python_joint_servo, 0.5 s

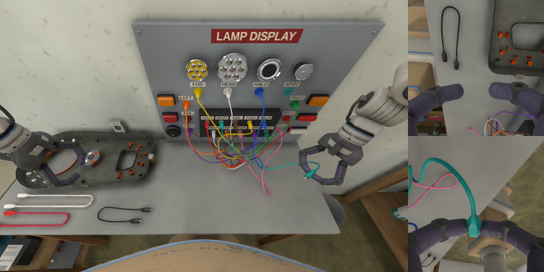R joints 112 57 -120 112 -71 28 -64, 293 -316 1038, -24 28 -93, -88 -48 8, 9, tips 0 -15 130, 0 11 130. L joints 116 76 -108 126 -77 17 -30, 295 349 1070, 4 -29 -96, 99 13 0, 26, tips 0 22 130, 0 -21 131. Torso joints 607. Base. Head 0 50. Camera 92 0 1471, 64 0 -77, 0 -100 0
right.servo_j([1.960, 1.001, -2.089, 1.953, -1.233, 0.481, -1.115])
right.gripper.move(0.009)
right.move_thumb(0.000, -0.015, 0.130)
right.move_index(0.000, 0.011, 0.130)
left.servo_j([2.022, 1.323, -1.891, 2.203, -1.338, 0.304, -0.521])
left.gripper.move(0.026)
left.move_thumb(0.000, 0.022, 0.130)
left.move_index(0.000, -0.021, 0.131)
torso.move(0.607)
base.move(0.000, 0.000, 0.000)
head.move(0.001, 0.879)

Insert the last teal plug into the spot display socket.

right.servo_j([2.004, 1.135, -1.973, 1.994, -1.147, 0.390, -0.385])
right.gripper.move(0.000)
right.move_thumb(0.000, -0.006, 0.124)
right.move_index(0.000, -0.001, 0.123)
left.servo_j([2.018, 1.323, -1.894, 2.202, -1.335, 0.300, -0.522])
torso.move(0.608)
